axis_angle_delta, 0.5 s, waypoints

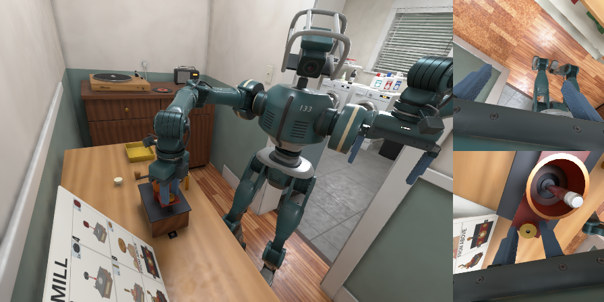R 609 -118 136, 0 -1 -100, -97 -23 0, 34. L 357 312 316, 0 0 -100, 0 -100 0, 110. Base. Camera 912 220 529, -76 -45 -47, -56 82 13

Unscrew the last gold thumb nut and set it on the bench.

right position: 0.1 0.0 0.0; rotation: 0.01 0.01 1.00 5.5; gripper: 1.4
left position: 0.0 0.0 0.0
base: 0.0 0.0 0.0
